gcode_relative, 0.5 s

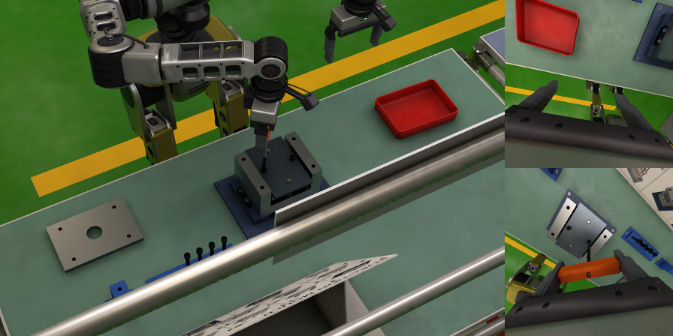R 487 -95 1162, 0 -1 -100, 70 -72 0, 89. L 370 221 1133, 0 0 -100, -11 -99 0, 110. Base. Camera 1295 -699 2374, -49 35 -80, 56 83 2

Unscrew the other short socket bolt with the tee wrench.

T1 G91 G1 X0.6 Y-0.1 Z0.3 A0.2 B-0.3 C-63.6 S79.4
